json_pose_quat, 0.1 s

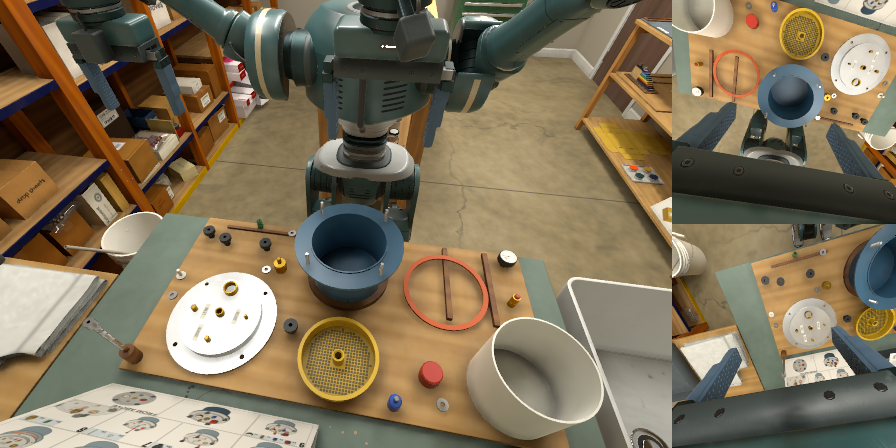R 345 -338 437, 0 1 -100, 2 100 1, 110. L 414 47 461, 0 0 -100, 0 -100 0, 110. Base. Camera 774 51 676, -67 -12 -74, -16 99 -1
{"right": {"position": [0.345, -0.338, 0.437], "rotation": [0.002, 0.011, 1.000, 0.004], "gripper": 0.110}, "left": {"position": [0.414, 0.047, 0.461], "rotation": [0.001, 1.000, 0.001, 0.000], "gripper": 0.110}, "base": [0.000, 0.000, 0.000]}

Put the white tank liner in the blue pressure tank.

{"right": {"position": [0.346, -0.344, 0.430], "rotation": [0.014, 0.037, 0.999, 0.018]}}
